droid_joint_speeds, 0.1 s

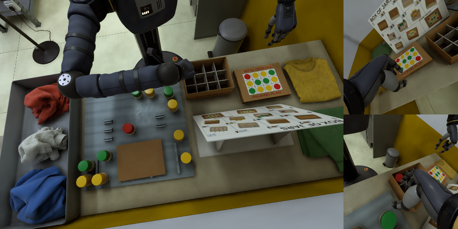R joints 86 33 -86 103 118 -70 -35, 404 -22 107, -21 -7 -97, -24 97 -2, 43, tips 15 7 124, 15 86 125, 6 44 74, -10 40 66, -22 39 59. L joints 77 88 -67 116 88 -62 10, 473 377 153, 0 0 -100, -94 33 0, 13, tips 15 -27 124, 15 -66 125, 7 -44 74, -10 -40 66, -22 -39 59. Torso joints 579. Base. Camera 729 -193 733, -27 8 -96, 47 88 -6

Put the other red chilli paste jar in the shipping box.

[-0.01, 0.74, 0.06, 0.44, -0.39, 0.20, 0.07, 0.55, 0.000, 0.000, 0.000, 0.000, 0.000, 0.000, 0.000, 0.000, 0.000, 0.000, 0.000, 0.000, 0.000, 0.000, 0.000, 0.00, -0.01, 0.00, 0.01, -0.01, -0.01, 0.01, 0.87, 0.000, 0.000, 0.000, 0.000, 0.000, 0.000, 0.000, 0.000, 0.000, 0.000, 0.000, 0.000, 0.000, 0.000, 0.000, 0.000, 0.000, 0.000, 0.00]
